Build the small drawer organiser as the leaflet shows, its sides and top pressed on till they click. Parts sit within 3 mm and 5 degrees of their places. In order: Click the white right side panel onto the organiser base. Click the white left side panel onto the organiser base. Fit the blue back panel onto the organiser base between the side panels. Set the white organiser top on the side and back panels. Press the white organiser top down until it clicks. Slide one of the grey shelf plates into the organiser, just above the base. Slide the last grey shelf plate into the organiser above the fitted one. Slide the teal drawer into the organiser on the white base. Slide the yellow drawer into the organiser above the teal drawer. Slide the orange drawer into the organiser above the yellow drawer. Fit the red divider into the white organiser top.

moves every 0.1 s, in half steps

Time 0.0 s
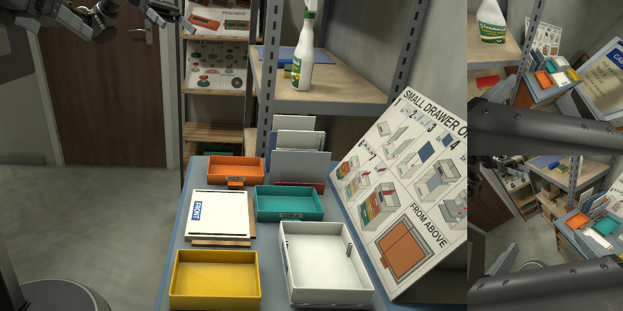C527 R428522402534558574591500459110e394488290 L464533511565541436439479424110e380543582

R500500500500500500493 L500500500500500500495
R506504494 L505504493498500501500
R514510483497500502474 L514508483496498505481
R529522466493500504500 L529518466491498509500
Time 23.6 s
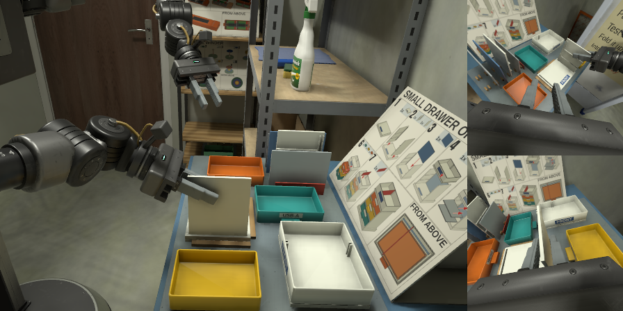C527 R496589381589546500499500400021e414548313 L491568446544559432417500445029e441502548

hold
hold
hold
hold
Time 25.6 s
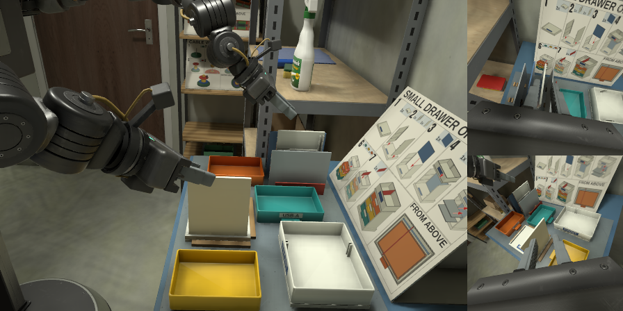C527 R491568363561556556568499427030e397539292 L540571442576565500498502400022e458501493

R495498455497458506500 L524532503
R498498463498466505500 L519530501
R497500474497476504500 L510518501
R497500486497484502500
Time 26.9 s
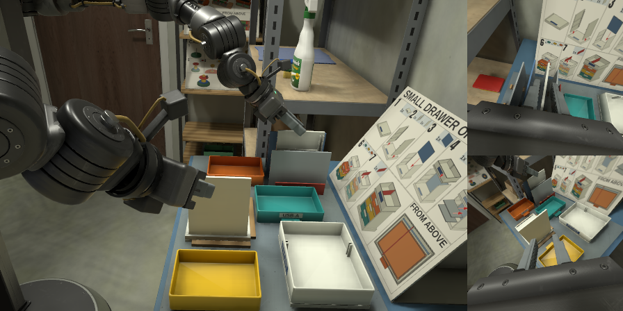C527 R490568356544559568584500445030e400531292 L547582442577564502500503400022e458511486

L518536499
L512522500
L505512502
hold
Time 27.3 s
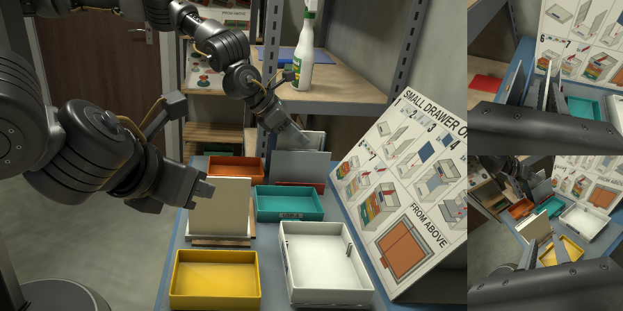C527 R490568356544559568584500445030e400531292 L549587442577564502500503400022e458516483

L500502500
hold
L500500500500500500478
hold
hold
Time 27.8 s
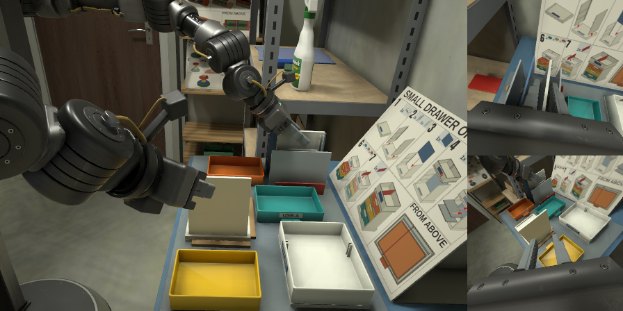C527 R490568356544559568584500445030e400531292 L550588442577564502500503400022e458516483

hold
hold
hold
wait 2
L498486501
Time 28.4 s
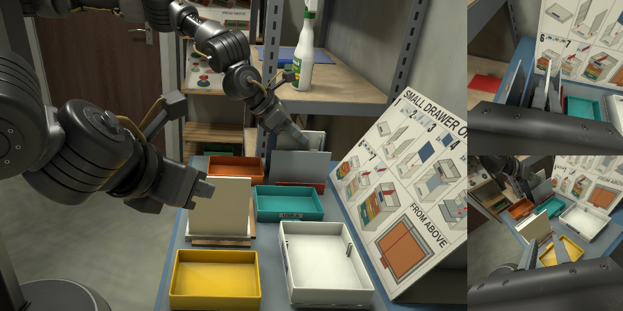C527 R490568356544559568584500445030e400531292 L550588442577564502500503400004e458516483

L498472501
L496456500
L488450500501500502500
L471454498500500504500
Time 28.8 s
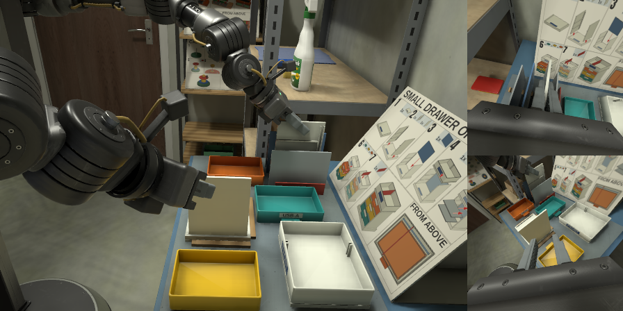C527 R490568356544559568584500445030e400531292 L548580442576564502500503400004e458511485

L455464497501498506500
L432472492505498509500e495454512
L413472491507496512500
L398468490506496515500
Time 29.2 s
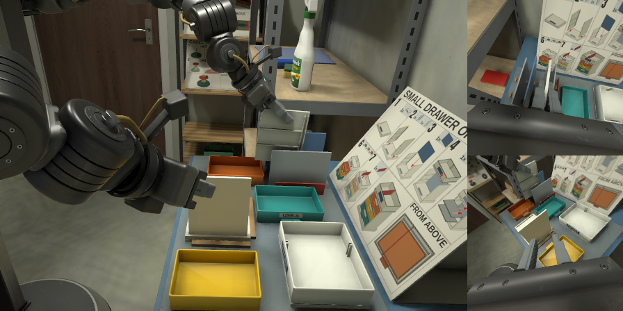C527 R490568356544559568584500445030e400531292 L538574441574568504500505400004e458502488

L397470488506496515500
L405476482504498511500
L416482471501502506500e492462477
L428494453497504502500e490464465
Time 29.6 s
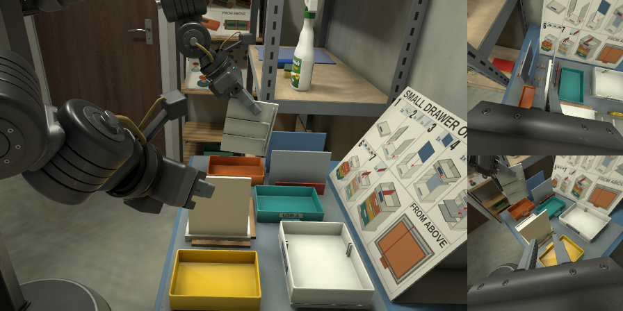C527 R490568356544559568584500445030e400531292 L516568437568573506501508400004e456494487

L436504437494506497500e488470454
L442512429491508491500e490482444
L452516430490506490500e491498443
L464520447492500490500e492510445
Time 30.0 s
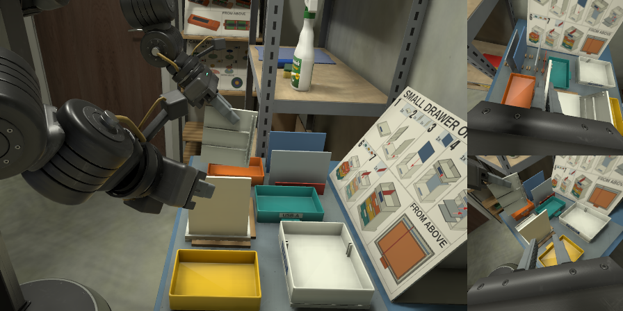C527 R490568355544559568584500445030e400531292 L504570424572570499497502400004e454490477

L478524469496494493500e491510446
L490524485498494497500e491504459
L495524496e494504473
L497516499
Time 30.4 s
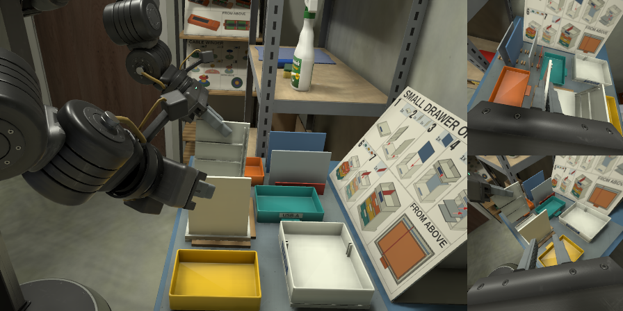C527 R490568355544559568584500445030e400531292 L501575419574567500500500400004e452492468

hold
hold
hold
L500500500
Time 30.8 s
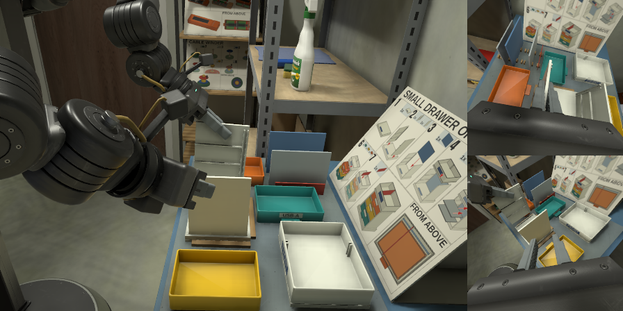C527 R490568356544559568584500445030e400531292 L501576419574568500500500400004e452492468

L500506500
L501518502
L500528500
L500532500
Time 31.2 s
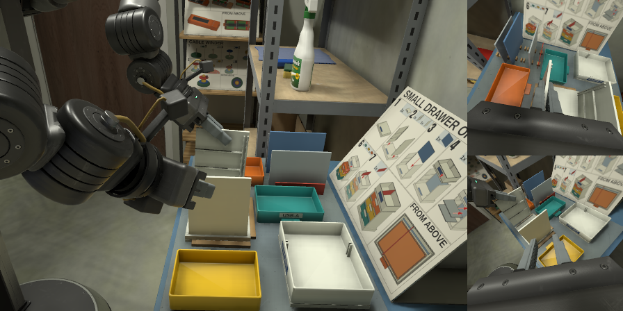C527 R490568356544559568584500445030e400531292 L501580419574568500500500400004e453495468

L502526499
L499518498
L499510498
L500504500
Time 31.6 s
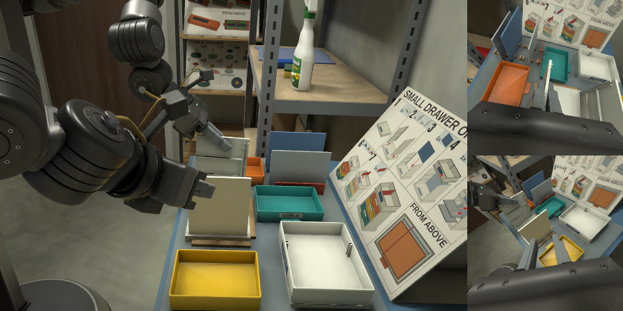C527 R490568355544559568584500445030e400531292 L501583419574567500500500400004e453498467

L499504503
L499504507
L502504508
hold
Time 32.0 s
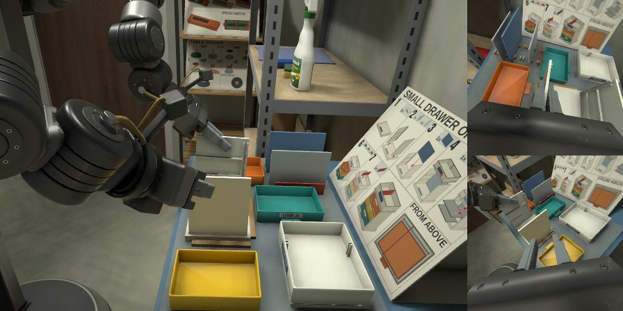C527 R490568355544559568584500445030e400531292 L501583420574567499500499400004e453498468

L505504502503500501500
L506506499502500499500
L505504497501500497500
L497502499500500496500
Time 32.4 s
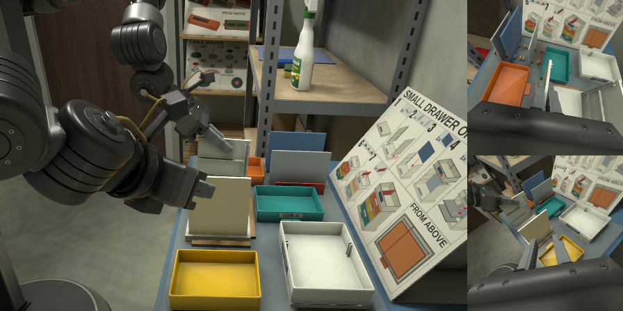C527 R490568356544559568584500445030e400531292 L502584420574567500500501400004e453499467

L496502500501500493500
L496506500499500494500
L498508501
hold
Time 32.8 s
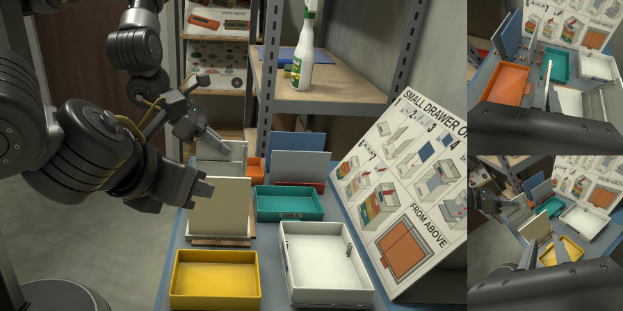C527 R490568356544559568584500445030e400531292 L501586420576564500500500400004e453500466

hold
hold
L500498500501500497500
hold
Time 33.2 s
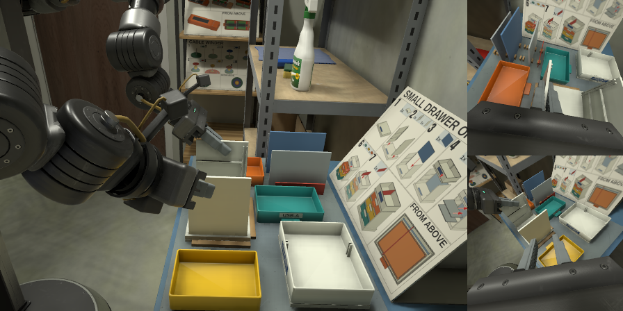C527 R490568356544559568584500445030e400531292 L501586420577564500500500400004e453501466

hold
hold
L501502502
L501506502
L503510501
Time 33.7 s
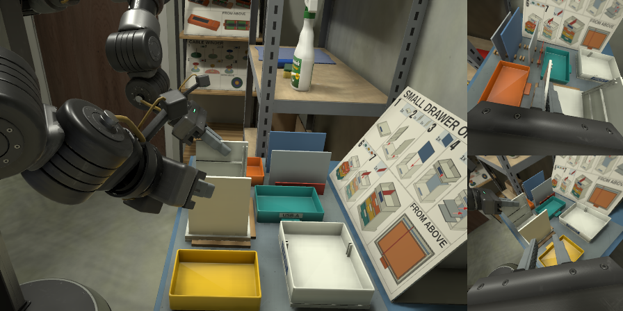C527 R490568356544559568584500445030e400531292 L501586420577564500500500400004e453501466

L503512501
L504516500
L504518500
L504520500
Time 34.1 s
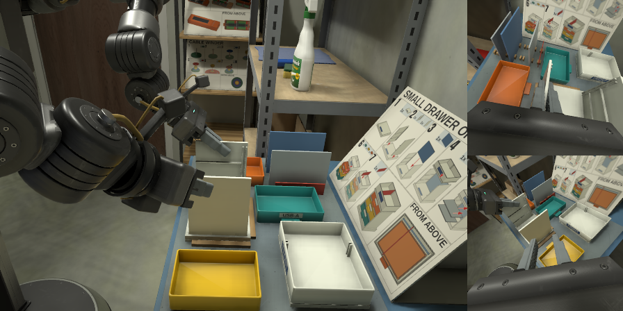C527 R490568356544559568584500445030e400531292 L501586420577564500500500400004e453501465

hold
hold
L503510501
L500502500500500500516
hold
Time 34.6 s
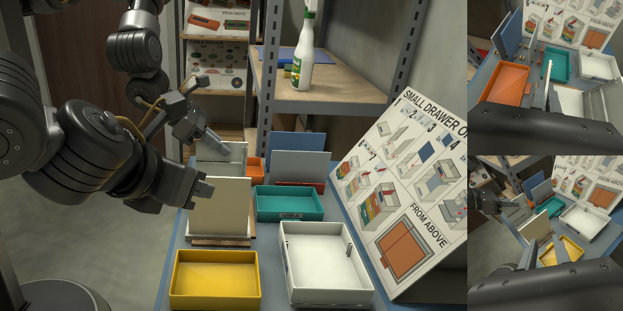C527 R490568355544559568584500445030e400531292 L501586420577564500500500400006e453501466

L500500500
hold
hold
hold
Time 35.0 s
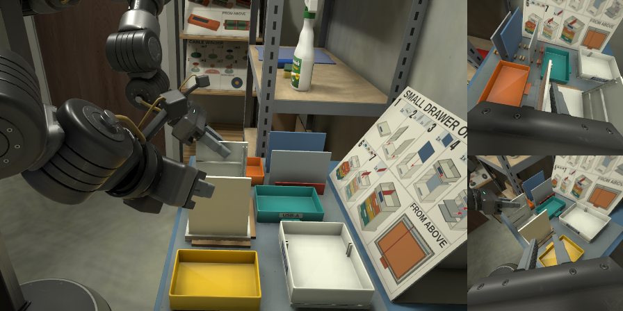C527 R490568356544559568584500445030e400531292 L501586420577564500500500400020e453501466

hold
L496488500
L489472501
L484452500e493458499
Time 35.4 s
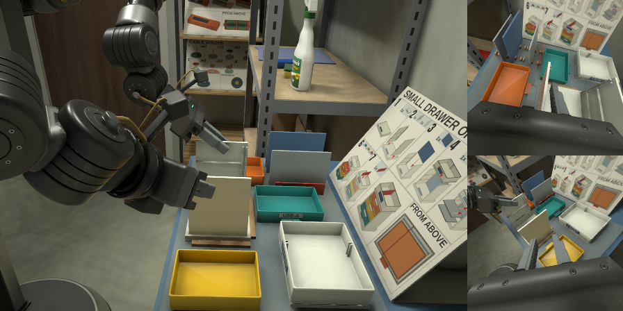C527 R490568355544559568584500445030e400531292 L500582420577564500500500400020e453499466

L480442502
L487446505
L502462512
L523480521501500502500
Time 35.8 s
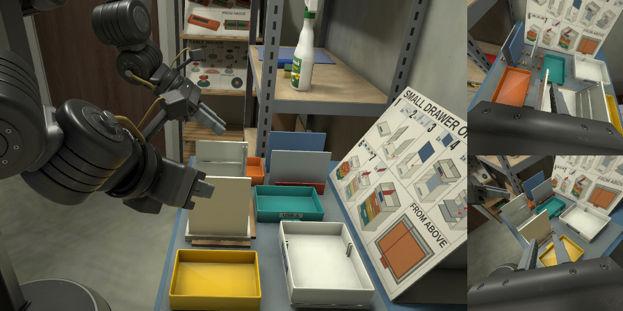C527 R490568355544559568584500445030e400531292 L498572421577564500500500400020e452491467

L542492534
L564498549499500503500
L577502560499500503500
L587504566500502504500
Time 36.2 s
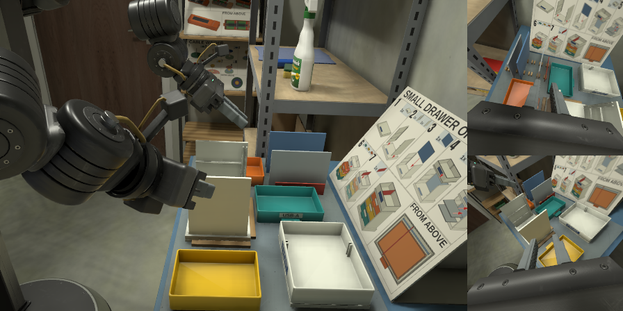C527 R490568356544559568584500445030e400531292 L512572431576566500500501400020e455491479

L591506569500502504500e508506569
L590504567498502505500
L586504564498500505500
L575504557498500505500e506526547
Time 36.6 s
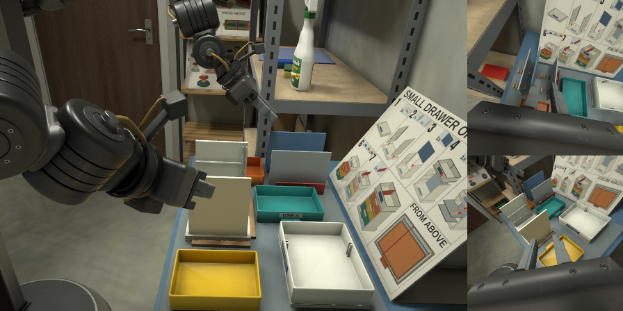C527 R490568356544559568584500445030e400531292 L530574445573569500499500400020e456493492

L563508547498500505500e509534532
L548518533500500504500e505530513
L536526519e504530500
L523530505500500500500
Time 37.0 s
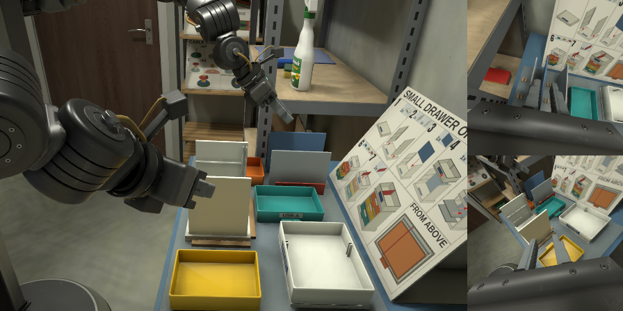C527 R490568356544559568584500445030e400531292 L540578451571571500499501400020e457499495

L516528500
L509518500
hold
hold
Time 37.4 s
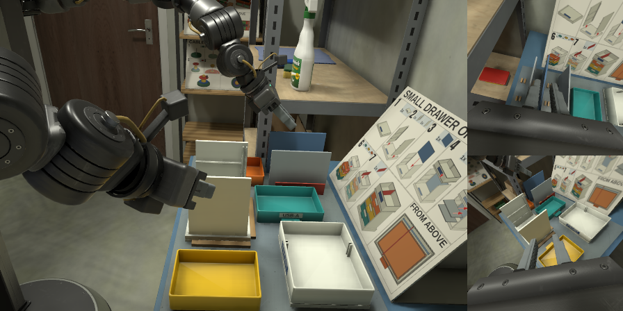C527 R490568356544559568584500445030e400531292 L542581451571571500500500400020e458503494

hold
hold
L504508500
L510518501
L514530501
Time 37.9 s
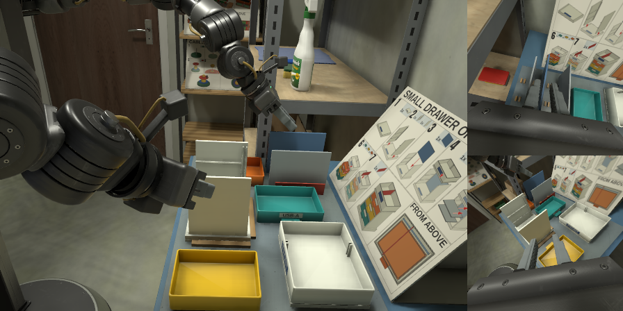C527 R490568356544559568584500445030e400531292 L542583451571571500500500400020e458504493

L517536502
L516536500
L513528499
L509518500e502528499
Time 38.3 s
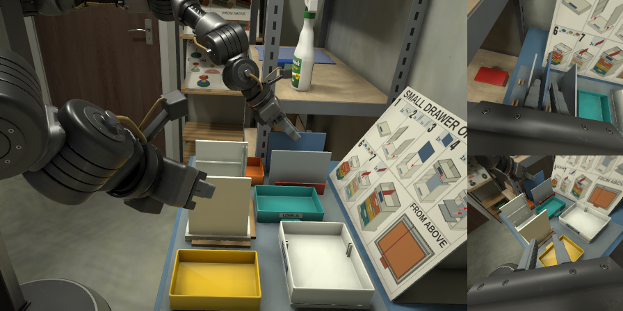C527 R490568356544559568584500445030e400531292 L546590451571571500500500400020e458511490

L504510500
hold
hold
L500500500500500500480
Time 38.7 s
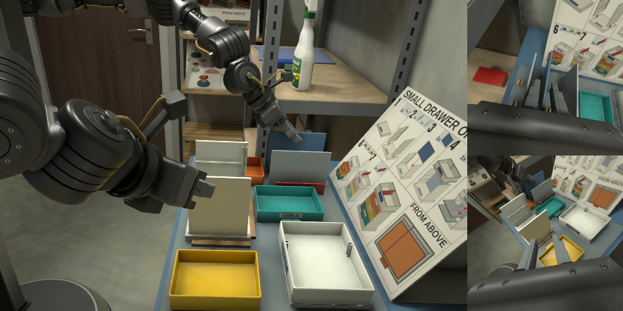C527 R490568356544559568584500445030e400531292 L547591451571571500500500400020e458513491

hold
hold
hold
hold
hold
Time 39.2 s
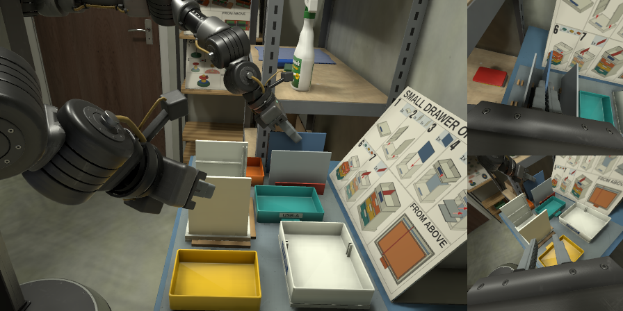C527 R490568356544559568584500445030e400531292 L547591451571571500500500400003e458513491

L498486501
L498468501
L500446500500502500500
L496432497500506500500
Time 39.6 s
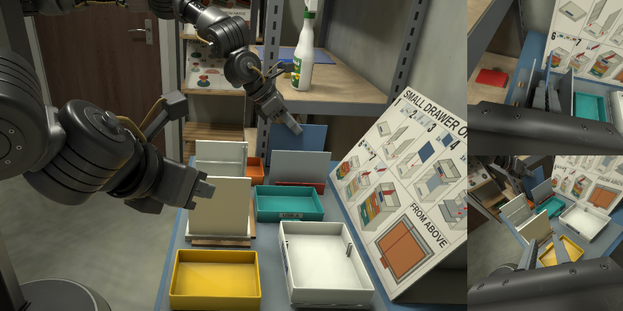C527 R490568356544559568584500445030e400531292 L547584451571571499499500400003e458509492

L494432494502512499500
L491438489503520498500
L488438486503530498500
L484426479503538496500
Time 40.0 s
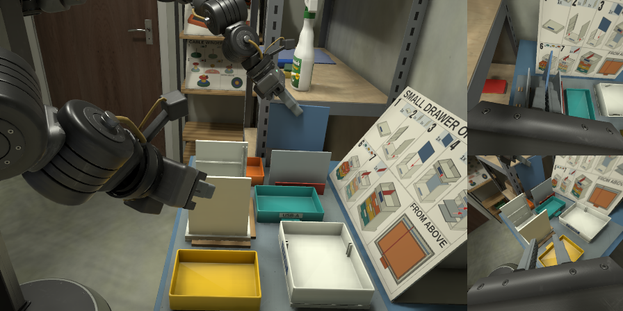C527 R490568355544559568584500445030e400531292 L545572449571570491485502401003e457499498

L478416473505544497500
L472414465505552497500
L465424453503554498500
L460438444502554499500
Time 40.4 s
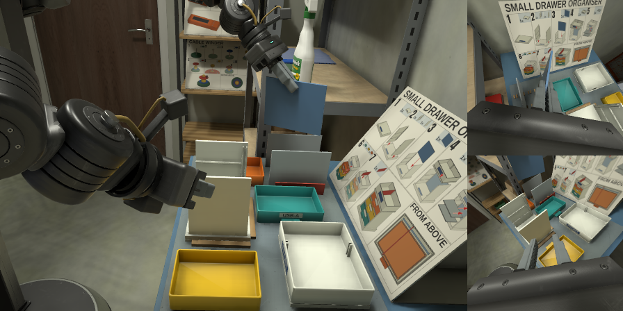C527 R490568356544559568584500445030e400531292 L539555442565569469452506412003e454488507

L456454433501554502500e491470505
L454466425500554504500
L448472419499554507500
L448474419498554505500
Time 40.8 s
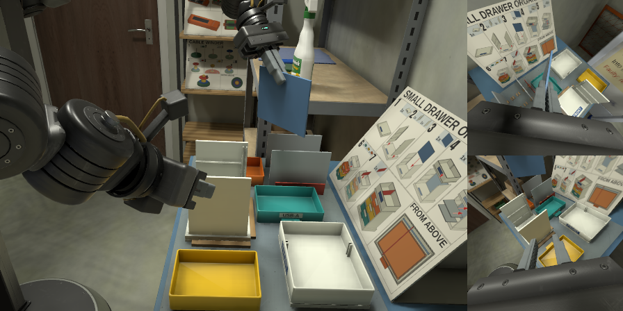C527 R490568356544559568584500445030e400531292 L528546425544571445420504441003e453484507

L447476422498554505500
L446478423500554504500
L449482428503552505500
L451486431503550505500
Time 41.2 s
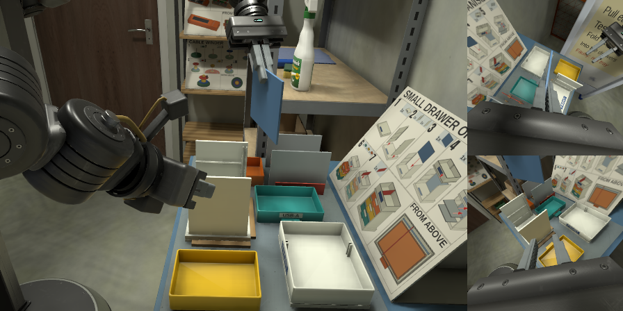C527 R490568356544559568584500445030e400531292 L517542409518573434403502475003e453483498

L456492442502544503500
L467498457503534501500
L477502471503524501500
L486506483501516502500
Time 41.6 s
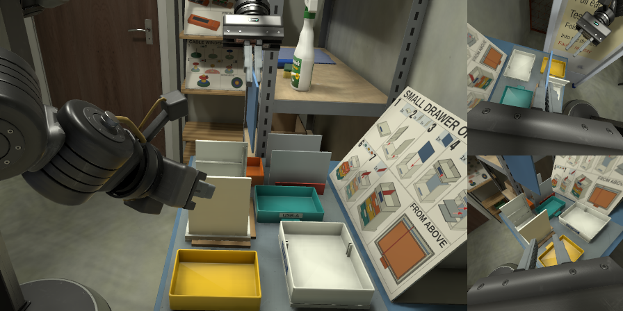C527 R490568355544559568584500445030e400531292 L511542401502574433400500498003e453484487

L492514490
L496522497
L498518501500500500500
hold
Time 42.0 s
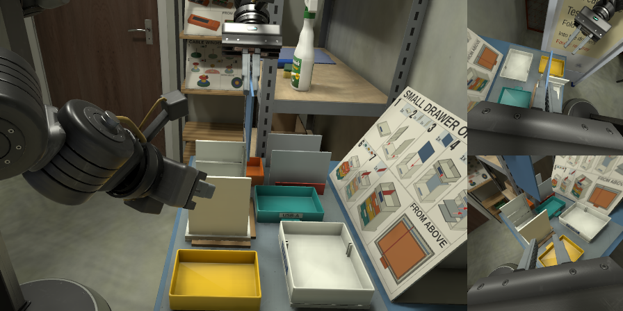C527 R490568356544559568584500445030e400531292 L510546400500574433400500500003e454486486

hold
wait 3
L500512500
L499524498
L501532497
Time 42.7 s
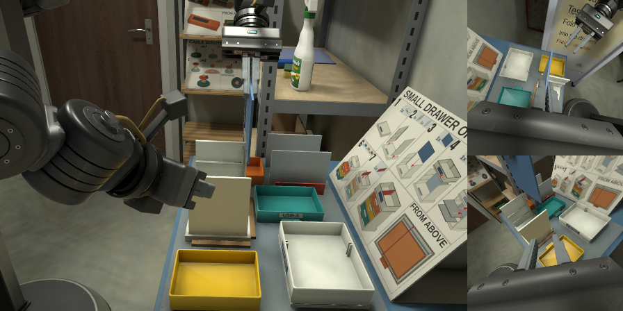C527 R490568356544559568584500445030e400531292 L510548400500574433400500500003e454487485

L501530497
L499524498
L499516498
L499510498
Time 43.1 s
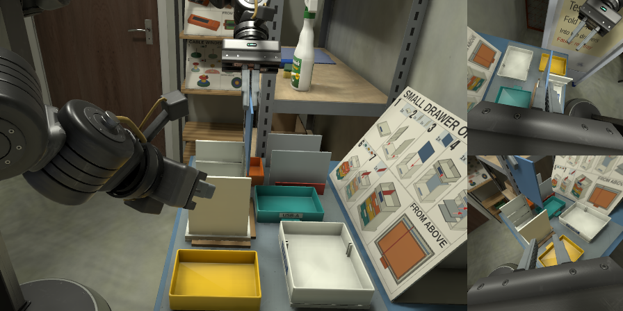C527 R490568356544559568584500445030e400531292 L510553399500574433400500500003e455490485

L500506496
L499504494
L499504494
L500508496
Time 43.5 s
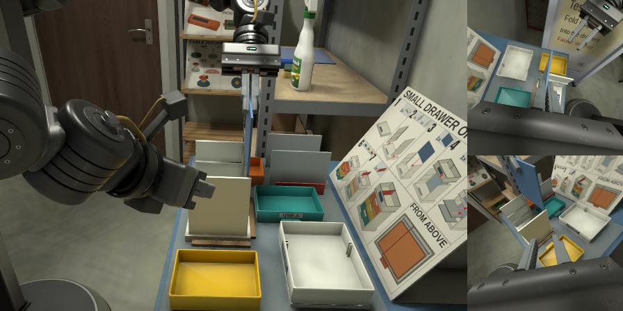C527 R490568356544559568584500445030e400531292 L510554398500574433400500500003e455491484

L499508498
L502506499
L503504501
L498502501
